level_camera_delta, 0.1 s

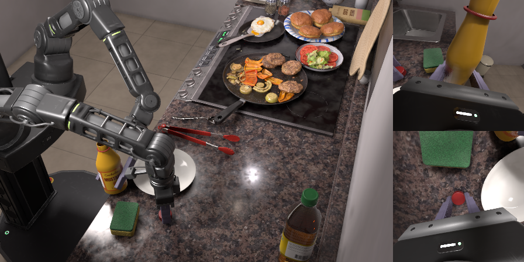R -99 1046 736, 0 100 0, -18 0 98, 36. L -263 1003 819, -41 49 -77, -86 8 50, 59. Camera 1065, -1 70 71, 100 1 0

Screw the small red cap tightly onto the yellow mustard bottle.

R495487503500500500490 L500499500500500500495
